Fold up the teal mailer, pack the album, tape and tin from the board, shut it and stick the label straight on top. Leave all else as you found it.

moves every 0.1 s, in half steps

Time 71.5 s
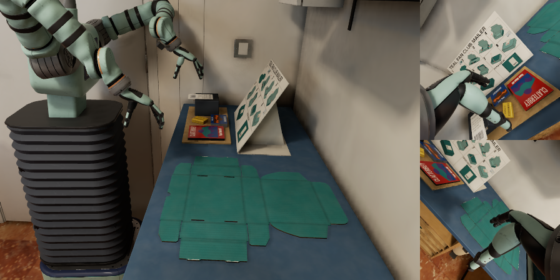C525 R454582466500600500600500505081t513490603i518589604m503590605e381485453 L481569558500600500400500495080t513510603i518411604m503410605e447512630

R497496503 L497498503
Re499506493
Re490516479
Re484526470
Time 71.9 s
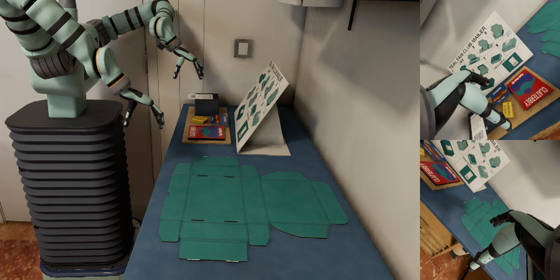C525 R454582466500600500600500505081t513490603i518589604m503590605e380486451 L481569558500600500400500495080t513510603i518411604m503410605e447512630

R497498500e480534463 L497496500
Re479540459
Re479544459
Re486534469
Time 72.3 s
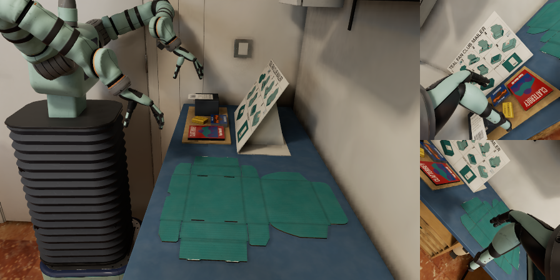C525 R454582466500600501600500505081t513490603i518589604m503590605e375494443 L480569558500600500400500495080t513510603i518411604m503410605e447512630

hold
hold
hold
R527500533499498504500
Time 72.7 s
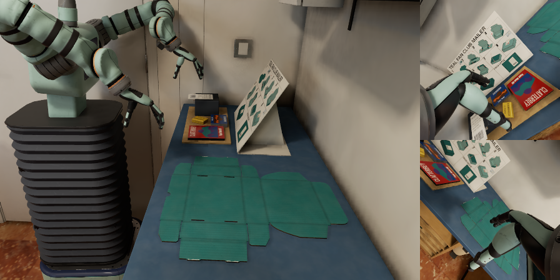C525 R454582467499600500600501505081t513490603i518589604m503590605e374496441 L480569558500600500400500495080t513510603i518411604m503410605e447512630

R557506559499496507500
R569510569500494508500
R571508568499496507500
R566506567499496507500e612670473
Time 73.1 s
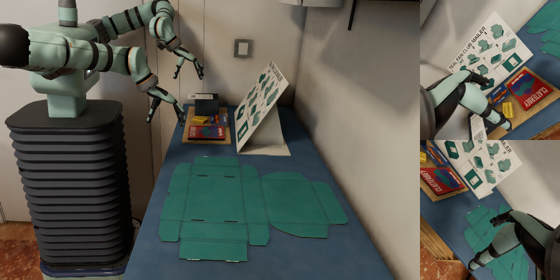C525 R469585481492600500599508508081t513490603i518589604m503590605e394523428 L481569557500600500400500495080t513510603i518411604m503410605e447512630

R566504569499494507500
R566504575497494508500
R565504574496494507500
R564506572497494506500
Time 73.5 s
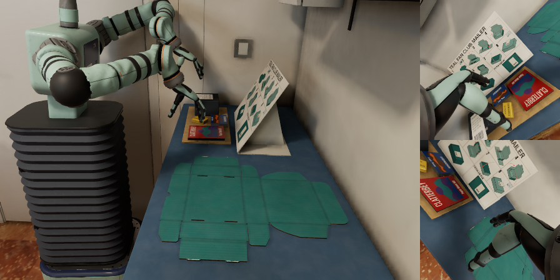C525 R484587496485599498598515513081t513490603i518589604m503590605e419546434 L481569558500600500400500495080t513510603i518411604m503410605e447512630

R566508569499496507500
R566508567499496507500
R568508568499494507500
R566508569499496507500
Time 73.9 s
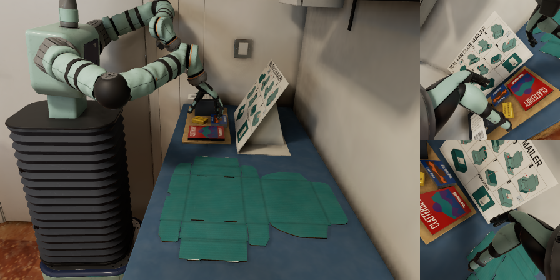C525 R499589511478597496596523517081t513490603i518589604m503590605e438553450 L481569558500600500400500495080t513510603i518411604m503410605e447512630

R561508564499496504500
R537504540
hold
hold
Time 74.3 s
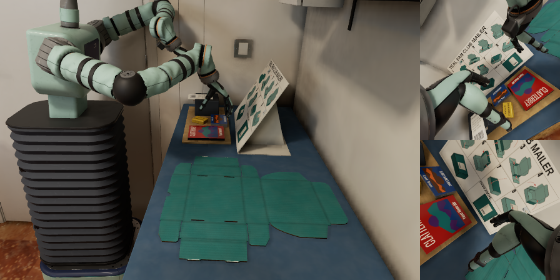C525 R506590518476597495595524518081t513490603i518589604m503590605e446554460 L481569558500600500400500495080t513510603i518411604m503410605e447512630

R496496496500500500500
hold
hold
R500498503
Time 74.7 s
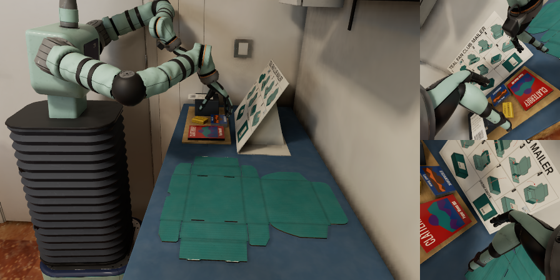C525 R506590518476597495595525518081t513490603i518589604m503590605e446554460 L481569558500600500400500495080t513510603i518411604m503410605e447512630

hold
B500498500
B499492499
B499483498
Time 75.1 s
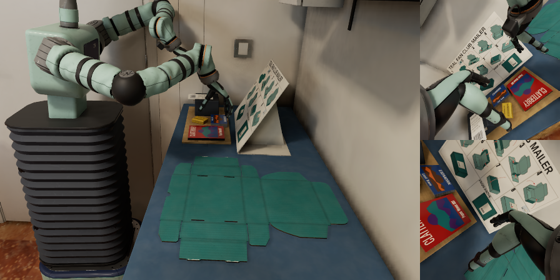C525 R506590517476597495595525518081t513490603i518589604m503590605e446554459 L480569556500600500400500495080t513510603i518411604m503410605e447512629

B499473497
B498464496
B497457496
B496450495
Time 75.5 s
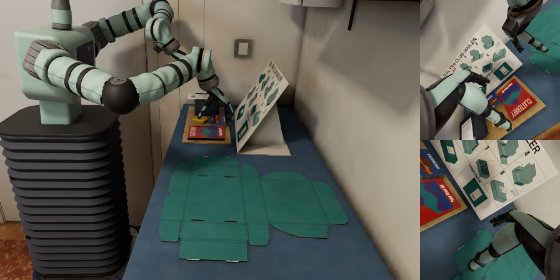C525 R505590497476597496595525517081t513490603i518589604m503590605e444554443 L480569537500600500400500497080t513510603i518411604m503410605e447512613

L497496500 B496444494
B496439493
B496435493
B496432493
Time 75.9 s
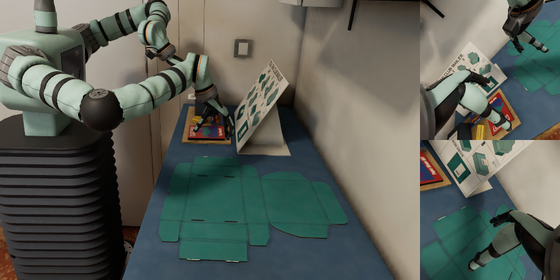C525 R503590467476597496596525515081t513490603i518589604m503590605e442554415 L479569508500600500400500499080t513510603i518411604m503410605e448512585

B495431493
B495432493
B496433493
B496436493
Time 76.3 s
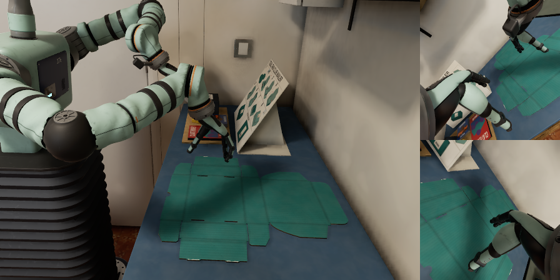C525 R500590434476597497596525513081t513490603i518589604m503590605e438554383 L477569475500600500400500501080t513510603i518411604m503410605e448512553

B496439493
B496444494
B497451495
B497458496
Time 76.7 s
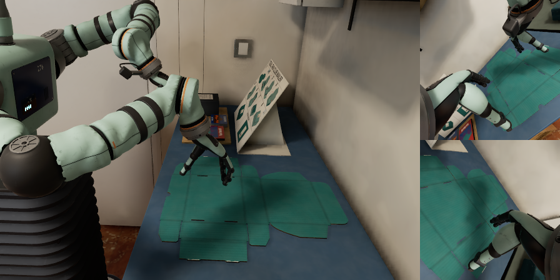C525 R498590407476597497596525511081t513490603i518589604m503590605e434554358 L475569449500600500400500503080t513510603i518411604m503410605e447512527

B498465496
B498474497
B499483498
hold
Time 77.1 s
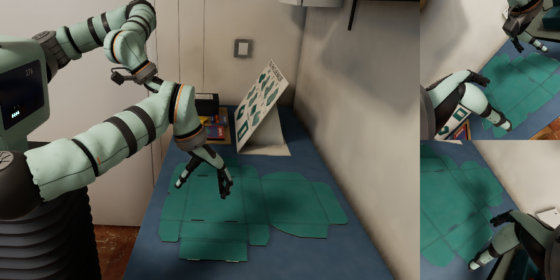C525 R497590396476597498596525510081t513490603i518589604m503590605e432554345 L474569438500600500400500503080t513510603i518411604m503410605e447512515

hold
hold
hold
hold
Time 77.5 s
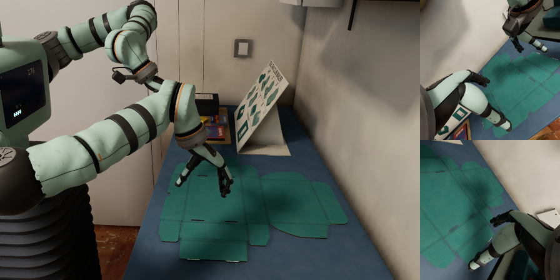C525 R497590398475597497596525510081t513490603i518589604m503590605e432554345 L475569439500600500400500503080t513510603i518411604m503410605e447512514

hold
hold
hold
hold
